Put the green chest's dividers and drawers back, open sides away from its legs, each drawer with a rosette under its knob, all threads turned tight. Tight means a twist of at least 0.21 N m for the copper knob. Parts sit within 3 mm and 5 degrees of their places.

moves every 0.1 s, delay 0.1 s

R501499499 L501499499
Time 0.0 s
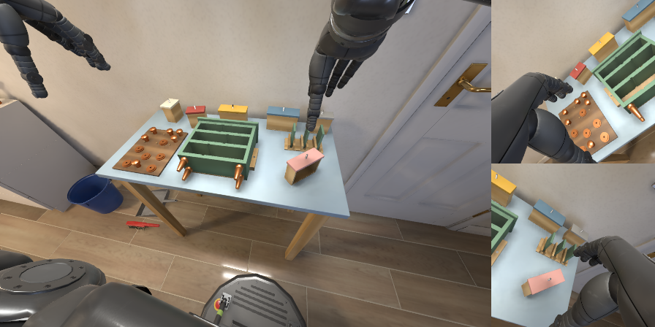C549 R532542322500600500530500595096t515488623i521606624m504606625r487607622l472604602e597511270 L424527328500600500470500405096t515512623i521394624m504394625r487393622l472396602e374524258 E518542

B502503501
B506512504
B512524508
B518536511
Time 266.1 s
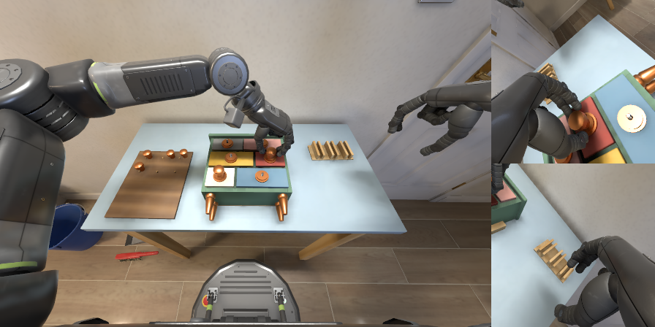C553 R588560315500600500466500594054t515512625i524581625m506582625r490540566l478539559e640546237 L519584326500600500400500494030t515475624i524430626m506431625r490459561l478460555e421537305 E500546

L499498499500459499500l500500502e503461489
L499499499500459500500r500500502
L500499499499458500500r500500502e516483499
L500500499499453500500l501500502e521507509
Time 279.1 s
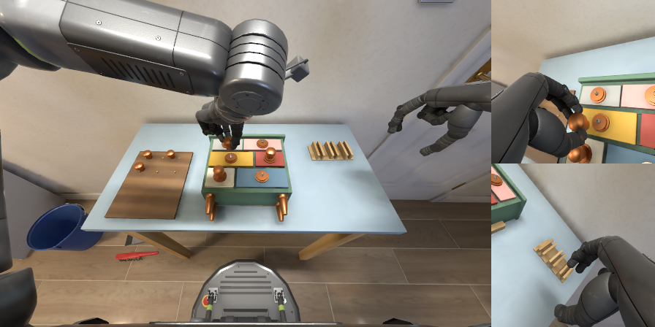C553 R588560315500600500466500594054t515512625i524581625m506582625r490540566l478539559e640546237 L494570320499600500566501425020t515472624i524436626m506437625r490458556l478458551e429508296 E500546

L543498474500463499500e568501499
L534501480500470499500e549513504
L521505487500481499500
L510511493499490499500
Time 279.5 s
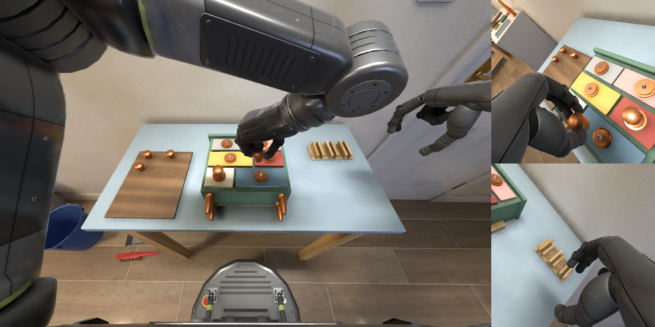C553 R587560315500600500466500594054t515512625i524581625m506582625r490540566l478539559e639546238 L510570311499600501594501465020t515472624i524436626m506437625r490458556l478458551e457503295 E500546

L503511497
hold
hold
hold
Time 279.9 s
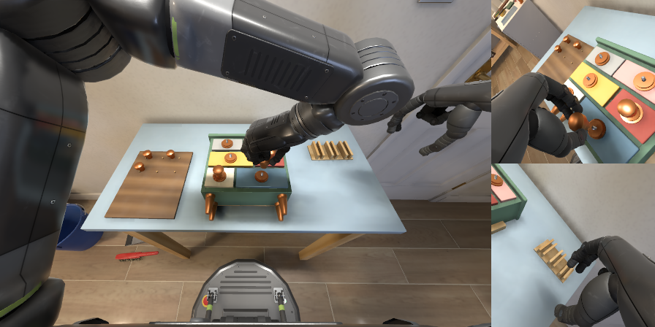C553 R587560315500600500466500594054t515512625i524581625m506582625r490540566l478539559e640546238 L513573310500600500595500469020t515472624i524436626m506437625r490458556l478458551e462506296 E500546

hold
hold
L499500500
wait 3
L498508499501500501500e503509505
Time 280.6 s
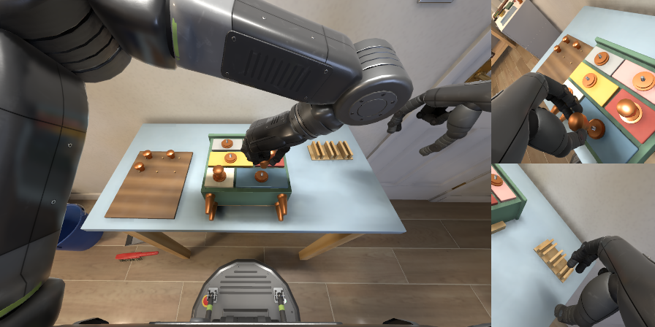C553 R587560315500600500466500594054t515512625i524581625m506582625r490540566l478539559e640546238 L513573310500600500595500469020t515472624i524436626m506437625r490458556l478458551e462506296 E500546

L498517498e503519511
L498518498501500501500e503518510
L499511499
L499506499
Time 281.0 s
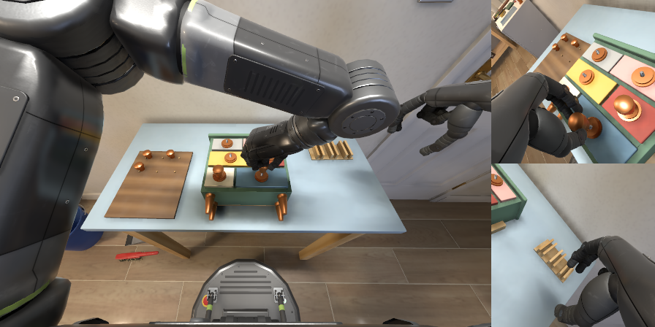C553 R587560315500600500466500594054t515512625i524581625m506582625r490540566l478539559e640546238 L512579310499600501595501469020t515472624i524436626m506437625r490458556l478458551e462511299 E500546

L499505499
L499506499e502508504
L499507499e501510505
Le501508504
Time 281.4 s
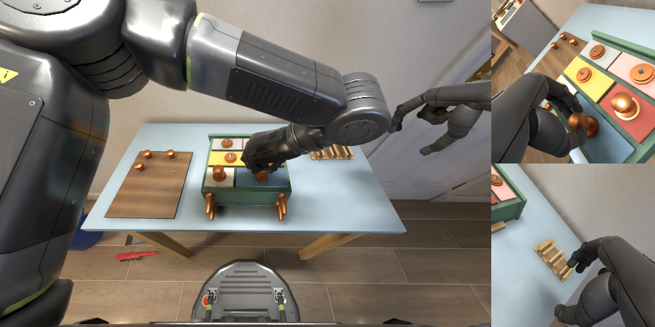C553 R587560315500600500466500594054t515512625i524581625m506582625r490540566l478539559e640546238 L512582310499600501595502469020t515472624i524436626m506437625r490458556l478458551e463513300 E500546

L499501500
hold
hold
hold
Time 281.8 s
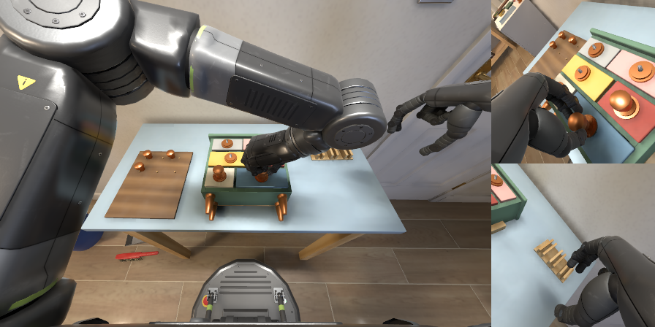C553 R587560315500600500466500594054t515512625i524581625m506582625r490540566l478539559e640546238 L512583310499600501595502469020t515472624i524437626m506437625r490458556l478458551e463516301 E500546

L499500500500511500500t501482495i499511496m500508497r500499500
L499500500500525500500t501481494m500509497
L499500500500542500500
L499500500500554500500
